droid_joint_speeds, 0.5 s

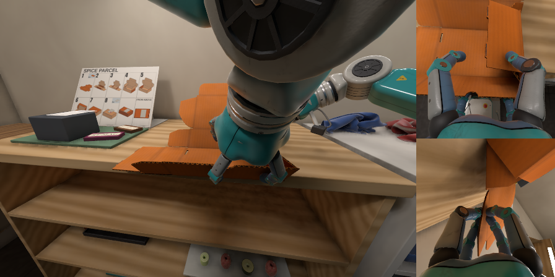R joints 49 38 -23 85 -90 60 133, 599 -125 85, 33 83 -46, 6 47 88, 6, tips 0 -10 121, 9 0 121, 0 9 122, -9 0 122. L joints 112 15 -96 118 -122 88 89, 392 -28 54, 69 0 -73, 53 -68 51, 90, tips 0 52 124, 52 0 123, 0 -51 123, -52 0 123. Torso joints 331. Base. Camera 171 8 162, 94 8 -33, 9 -100 0

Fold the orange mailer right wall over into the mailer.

[-0.02, 0.06, 0.03, 0.14, 0.09, 0.08, -0.38, 1.00, 0.000, 0.000, 0.000, 0.000, 0.000, 0.000, 0.000, 0.000, 0.000, 0.001, 0.000, -0.002, -0.03, 0.07, 0.09, -0.12, 0.14, -0.14, -0.21, 0.32, 0.000, 0.000, 0.000, 0.000, 0.000, 0.000, 0.000, 0.000, 0.000, 0.000, 0.000, 0.000, 0.000, 0.000, 0.000, 0.000]
